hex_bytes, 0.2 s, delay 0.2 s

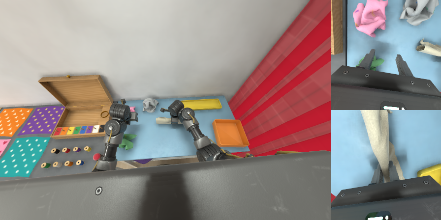R 61 744 388, -1 99 12, 3 -12 99, 17. L -223 648 341, -2 96 28, 100 2 1, 59. Base. Head -5 57. Camera 788, 0 84 54, 100 0 0

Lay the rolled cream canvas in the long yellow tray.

80480B7B6800800800E34800800800800800800760800800800800800
